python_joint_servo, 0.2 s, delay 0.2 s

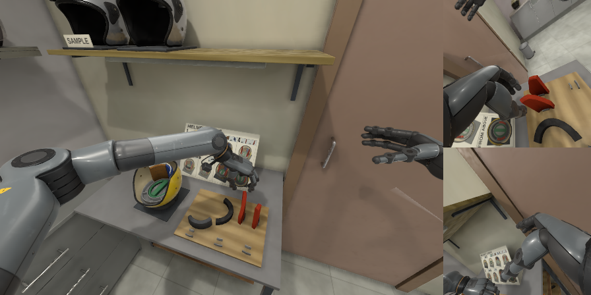R joints -8 39 48 131 89 -64 58, 477 -394 383, 46 86 -23, 89 -45 10, 96, tips 17 -13 122, 29 106 123, 6 107 125, -18 107 121. L joints 83 41 -75 92 114 -51 -37, 548 -86 163, -1 -7 -100, 9 99 -7, 38, tips 17 -20 124, 26 -74 125, 6 -74 125, -13 -40 66. Torso joints 577. Base. Camera 139 -3 606, 83 -2 -55, -2 -100 0
right.servo_j([-0.140, 0.686, 0.830, 2.285, 1.558, -1.112, 1.009])
right.gripper.move(0.096)
right.move_thumb(0.017, -0.013, 0.122)
right.move_index(0.029, 0.106, 0.123)
right.move_middle(0.006, 0.107, 0.125)
right.move_ring(-0.018, 0.107, 0.121)
left.servo_j([1.452, 0.713, -1.311, 1.608, 1.987, -0.892, -0.638])
left.gripper.move(0.038)
left.move_thumb(0.017, -0.020, 0.124)
left.move_index(0.026, -0.074, 0.125)
left.move_middle(0.006, -0.074, 0.125)
left.move_ring(-0.013, -0.040, 0.066)
torso.move(0.577)
base.move(0.000, 0.000, 0.000)

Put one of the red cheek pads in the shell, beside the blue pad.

right.servo_j([-0.139, 0.686, 0.829, 2.285, 1.557, -1.112, 1.011])
left.servo_j([1.445, 0.667, -1.323, 1.585, 1.983, -0.884, -0.657])
left.move_thumb(0.017, -0.019, 0.123)
